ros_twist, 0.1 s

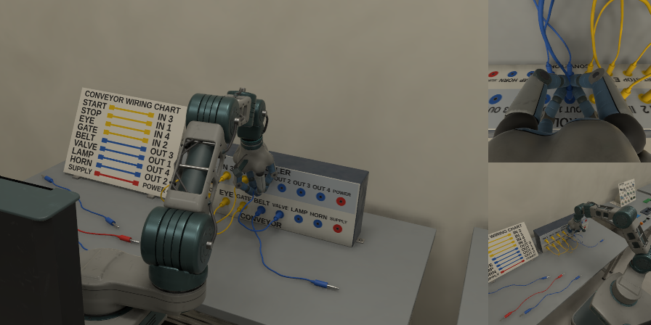R 630 -118 938, 29 -1 -96, 71 67 21, 10, tips 0 -10 154, 12 0 154, 0 19 157, -19 0 158. Base. Camera -749 -604 1625, 86 33 -38, 37 -93 5

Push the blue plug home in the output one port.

twist: {linear: {x: 0.021, y: 0.001, z: 0.001}, angular: {x: 0.00, y: 0.00, z: 0.00}}
gripper: {position: 0.000}
thumb: {thumb_x: 0.000, thumb_y: 0.009, thumb_z: -0.007}
index: {index_x: 0.000, index_y: 0.000, index_z: 0.000}
middle: {middle_x: 0.000, middle_y: -0.011, middle_z: -0.010}
ring: {ring_x: 0.006, ring_y: 0.000, ring_z: -0.010}
cmd_vel: {linear: {x: 0.000, y: 0.000}, angular: {z: 0.00}}
